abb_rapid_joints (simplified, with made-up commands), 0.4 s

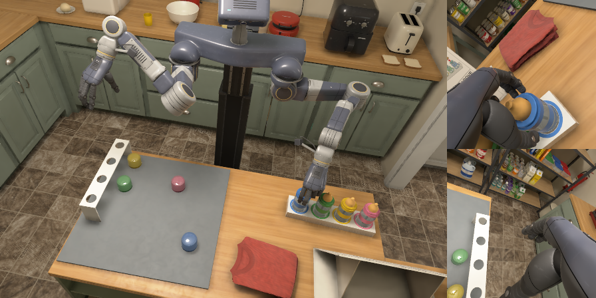R joints -8 107 46 96 -77 -115 -57, 400 -413 405, 0 0 -100, 91 -42 0, 96, tips 15 -12 123, 21 106 124, 4 106 125, -13 107 122, -28 104 102. L joints 92 87 -93 111 82 -52 8, 436 354 122, -1 0 -100, -97 22 1, 63, tips 15 -8 124, 24 -86 125, 6 -85 125, -10 -40 66, -22 -39 60. Torso joints 612. Base. Camera 1198 104 1113, -68 -7 -73, -17 98 7
T_ROB_R: MoveAbsJ [-8.2,107.4,45.7,95.6,-77.0,-115.1,-56.9], v10, fine, tool0;
T_ROB_R: g_MoveTo 96.0;
T_ROB_R: Set_thumb [15.0,-12.0,123.1];
T_ROB_R: Set_index [21.1,105.7,124.2];
T_ROB_R: Set_middle [4.0,106.3,125.3];
T_ROB_R: Set_ring [-12.5,106.7,121.6];
T_ROB_R: Set_little [-28.1,104.4,102.2];
T_ROB_L: MoveAbsJ [91.8,87.4,-93.1,110.7,81.6,-51.6,7.7], v10, fine, tool0;
T_ROB_L: g_MoveTo 63.0;
T_ROB_L: Set_thumb [15.2,-7.7,124.2];
T_ROB_L: Set_index [23.7,-86.0,125.1];
T_ROB_L: Set_middle [5.9,-85.4,125.4];
T_ROB_L: Set_ring [-9.7,-40.2,65.9];
T_ROB_L: Set_little [-21.6,-39.2,59.6];
Set_torso [612.3];
Set_base [0.0,0.0,0.0];

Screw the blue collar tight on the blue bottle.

T_ROB_R: MoveAbsJ [-8.1,107.4,45.7,95.7,-76.9,-115.1,-56.9], v10, fine, tool0;
T_ROB_L: MoveAbsJ [83.4,87.9,-94.4,119.1,52.4,-70.5,67.1], v100, fine, tool0;
T_ROB_L: Set_thumb [15.1,-7.0,124.2];
T_ROB_L: Set_index [23.8,-86.7,125.1];
T_ROB_L: Set_ring [-9.7,-40.2,65.8];
T_ROB_L: Set_little [-21.4,-39.3,59.3];
Set_base [0.0,-0.1,0.0];
